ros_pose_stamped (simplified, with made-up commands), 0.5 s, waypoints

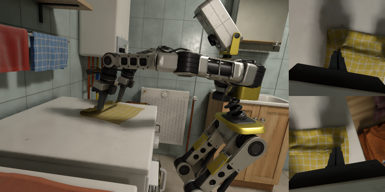R 579 -15 893, 24 -8 -97, -31 -95 0, 2. L 653 153 892, 22 -12 -97, -49 -87 0, 2. Base. Camera 533 914 1120, -9 -97 -22, -99 7 8
right_pose: {position: {x: 0.5793, y: -0.0149, z: 0.8935}, orientation: {x: 0.980, y: -0.154, z: 0.125, w: 0.021}}
right_gripper: {position: 0.0015}
left_pose: {position: {x: 0.6525, y: 0.1527, z: 0.8921}, orientation: {x: 0.959, y: -0.254, z: 0.122, w: 0.030}}
left_gripper: {position: 0.0022}
base: {forward: 0.0000, left: 0.0000, turn_left: 0.000}

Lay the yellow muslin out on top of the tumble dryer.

right_pose: {position: {x: 0.5726, y: -0.0129, z: 0.8769}, orientation: {x: 0.978, y: -0.181, z: 0.105, w: 0.021}}
right_gripper: {position: 0.0000}
left_pose: {position: {x: 0.6455, y: 0.1550, z: 0.8768}, orientation: {x: 0.967, y: -0.231, z: 0.103, w: 0.022}}
left_gripper: {position: 0.0000}
